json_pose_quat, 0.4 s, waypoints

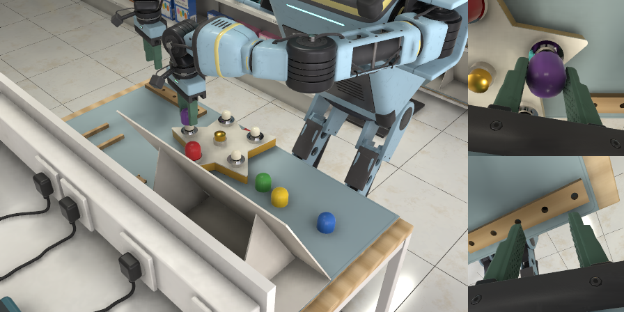R 370 -385 119, 1 1 -100, -23 -97 -1, 47. L 456 -140 91, 0 -1 -100, -22 -98 1, 37. Base. Camera 1117 694 809, -55 -56 -62, -71 71 -1
{"right": {"position": [0.370, -0.385, 0.119], "rotation": [0.004, -0.993, 0.115, -0.003], "gripper": 0.047}, "left": {"position": [0.456, -0.140, 0.091], "rotation": [0.003, 0.994, -0.109, 0.002], "gripper": 0.037}, "base": [0.000, 0.000, 0.000]}

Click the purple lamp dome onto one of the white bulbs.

{"left": {"position": [0.456, -0.140, 0.060], "gripper": 0.024}}
